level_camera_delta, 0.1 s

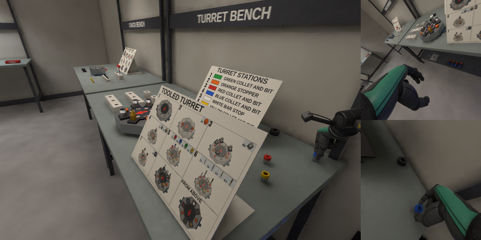R 515 402 533, 1 100 0, 47 0 88, 13, tips 15 28 125, 15 68 126, 6 44 74, -10 40 66, -22 39 59. L -412 237 261, 0 100 -1, 3 -1 -100, 43, tips 15 -17 125, 24 -76 125, 6 -76 125, -10 -41 66, -22 -39 59. Base. Head -1 15. Camera 440, 0 45 90, 100 0 0

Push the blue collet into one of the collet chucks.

R500500500500500500494t499505500i500495500m500500500r500500500l500500500 L500500500t500500500m500500500r500500500l501500500
